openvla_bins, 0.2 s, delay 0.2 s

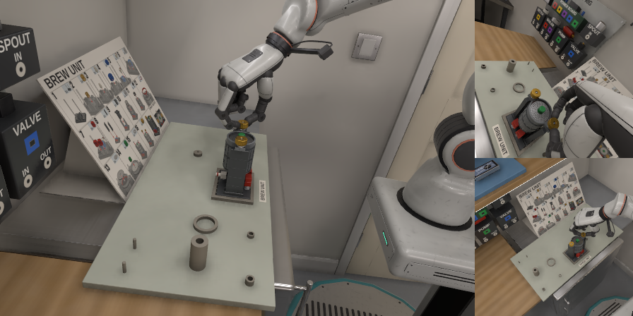R 7 -72 786, -13 85 51, -89 13 -45, 6, tips 19 46 154, 29 84 156, 9 63 98, -14 58 88, -31 58 80. Base. Camera 1342, 12 -85 -51

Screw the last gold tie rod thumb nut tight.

128 128 128 128 128 128 19 127 119 130 127 137 130 128 128 128 128 128 128 128 128 128 128 128 128
